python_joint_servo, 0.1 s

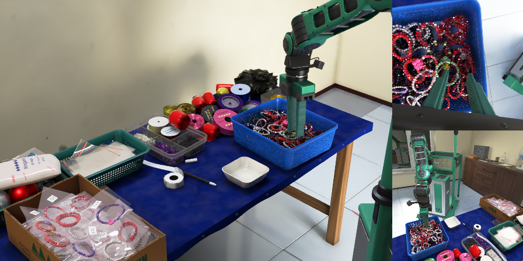R joints -21 60 11 72 15 53 82, 898 251 645, -10 -4 -99, -91 -39 11, 38. Camera -621 516 1509, 87 2 -49, 2 -100 -1
arm.servo_j([-0.373, 1.043, 0.191, 1.258, 0.265, 0.929, 1.438])
arm.gripper.move(0.038)

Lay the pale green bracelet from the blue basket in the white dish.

arm.servo_j([-0.375, 1.057, 0.192, 1.241, 0.272, 0.945, 1.449])
arm.gripper.move(0.034)
